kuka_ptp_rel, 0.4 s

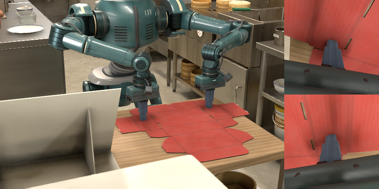R joints 97 27 -108 89 -82 74 -126, 494 -107 15, 0 1 -100, 11 -99 -1, 0. L joints 83 40 -89 97 84 -87 63, 479 172 15, 1 0 -100, 11 -99 0, 0. Torso joints 334. Base. Camera 1891 -652 680, -87 34 -36, 36 93 0

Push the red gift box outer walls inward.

R: PTP_REL {A1 1.90, A2 1.63, A3 0.76, A4 1.66, A5 0.95, A6 1.97, A7 -0.97}
L: PTP_REL {A1 1.30, A2 2.01, A3 1.30, A4 4.79, A5 1.26, A6 -2.03, A7 3.38}
